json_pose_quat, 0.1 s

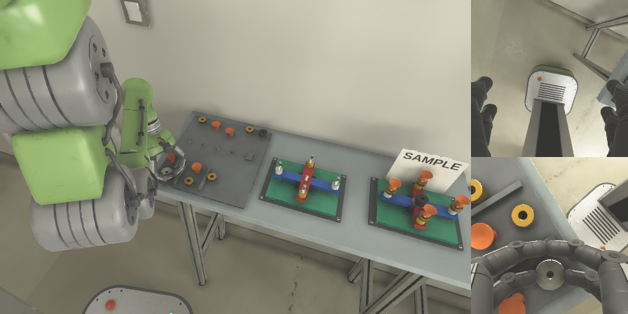R 368 -158 23, -23 -27 -93, -76 65 0, 0, tips 18 -9 130, 18 4 130, -18 23 130, -18 -22 130. L 416 95 168, 0 0 -100, 17 -98 0, 126, tips 18 74 147, 18 -74 147, -18 -74 147, -18 74 147. Base. Camera -157 -431 721, 67 10 -74, 15 -99 0
{"right": {"position": [0.368, -0.158, 0.023], "rotation": [0.164, 0.412, -0.893, 0.076], "gripper": 0.000, "thumb": [0.018, -0.009, 0.130], "index": [0.018, 0.004, 0.130], "middle": [-0.018, 0.023, 0.130], "ring": [-0.018, -0.022, 0.130]}, "left": {"position": [0.416, 0.095, 0.168], "rotation": [0.000, -0.996, -0.087, 0.001], "gripper": 0.126, "thumb": [0.018, 0.074, 0.147], "index": [0.018, -0.074, 0.147], "middle": [-0.018, -0.074, 0.147], "ring": [-0.018, 0.074, 0.147]}, "base": [0.000, 0.000, 0.000]}

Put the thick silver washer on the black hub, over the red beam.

{"right": {"position": [0.368, -0.162, 0.029], "thumb": [0.018, -0.007, 0.130], "index": [0.018, 0.002, 0.128], "middle": [-0.018, 0.020, 0.130], "ring": [-0.018, -0.020, 0.129]}}
